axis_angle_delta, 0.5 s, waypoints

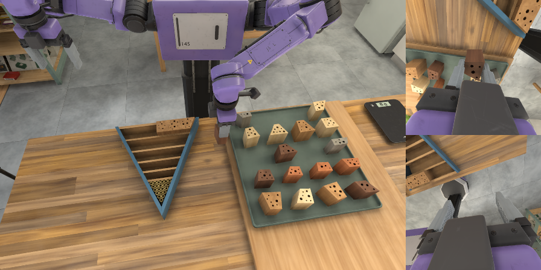R 388 -413 352, 0 0 -100, 0 -100 0, 94. L 510 71 192, -1 1 -100, -99 -12 1, 38. Base. Camera 940 9 787, -56 0 -83, 0 100 0

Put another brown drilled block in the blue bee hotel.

right position: 0.0 0.0 0.0; rotation: 1.00 0.04 0.06 0.1
left position: 1.0 -15.8 -1.9; rotation: -0.04 -0.45 0.89 1.4; gripper: 0.0
